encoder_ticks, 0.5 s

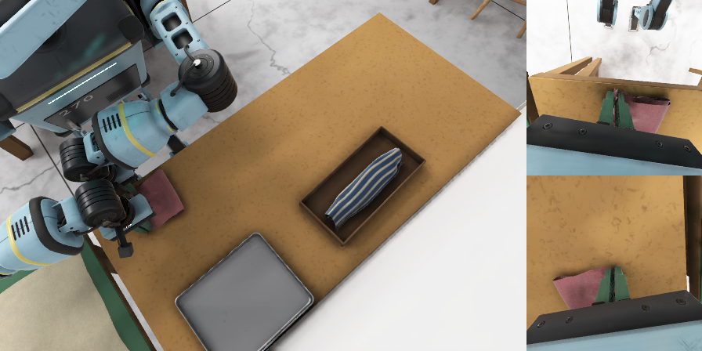R joints 113 33 -84 114 83 -92 -93, 453 -103 14, 1 5 -100, -12 -99 -5, 5. L joints 129 -4 -100 105 95 -82 100, 342 -84 14, 1 6 -100, 13 99 6, 5. Torso joints 335. Base. Camera 818 25 796, -33 22 -92, 64 77 -4
3328,2426,1098,3342,2994,1006,985,5,3513,2002,914,3237,3128,1113,3186,5,335,0,0,2048

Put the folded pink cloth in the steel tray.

3368,2369,1111,3309,3036,948,1011,6,3532,2066,956,3295,3145,1113,3188,0,335,0,0,2048
